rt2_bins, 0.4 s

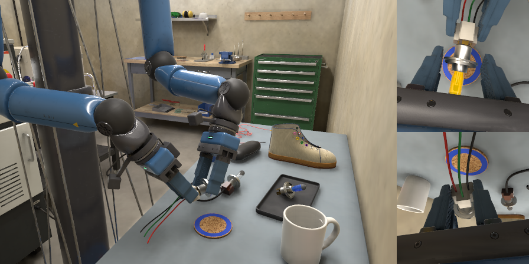R 399 -38 99, 42 43 -79, -88 39 -26, 30. L 417 9 100, 2 -53 -85, -88 39 -26, 54. Base. Camera 750 -472 436, -56 76 -33, 81 59 0

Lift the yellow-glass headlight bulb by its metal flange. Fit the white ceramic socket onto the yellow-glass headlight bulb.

0 128 125 130 143 137 142 255 126 128 134 98 156 127 109 128 128 128
